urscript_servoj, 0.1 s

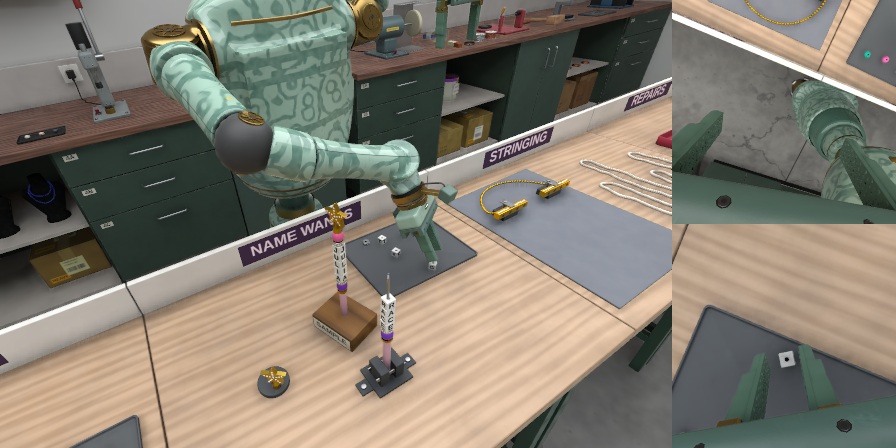R joints 82 9 -107 85 -146 68 49, 507 33 54, 39 17 -91, 42 -91 0, 29. L joints 22 133 0 130 162 -93 56, 283 350 395, 0 0 -100, 0 -100 0, 110. Torso joints 371. Base. Camera 858 -472 564, -65 48 -59, 63 78 -7
servoj([1.4228, 0.1587, -1.8740, 1.4905, -2.5530, 1.1852, 0.8470]) # right
rq_move(189) # right
servoj([0.3837, 2.3293, -0.0074, 2.2764, 2.8269, -1.6168, 0.9828]) # left
rq_move(0) # left
set_torso([0.371])
set_base([0.000, 0.000, 0.0000])

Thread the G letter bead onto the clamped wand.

servoj([1.4133, 0.1580, -1.8761, 1.4835, -2.5582, 1.1778, 0.8481]) # right
set_base([0.000, 0.000, -0.0001])
